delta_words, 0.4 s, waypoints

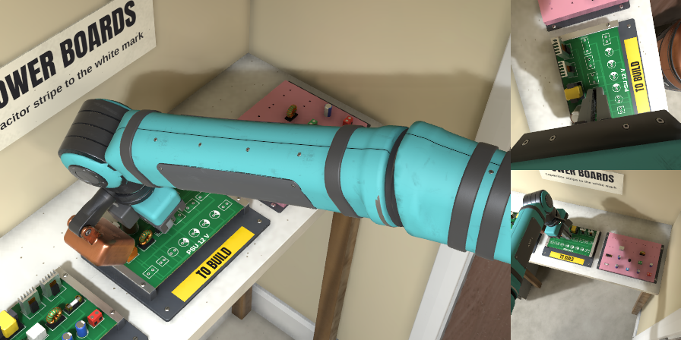R -107 842 685, 21 94 26, 78 0 -63, 5. Camera 873, 2 73 68, 100 -3 0

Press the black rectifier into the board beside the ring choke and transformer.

R down 6 tipaway 0 close 4
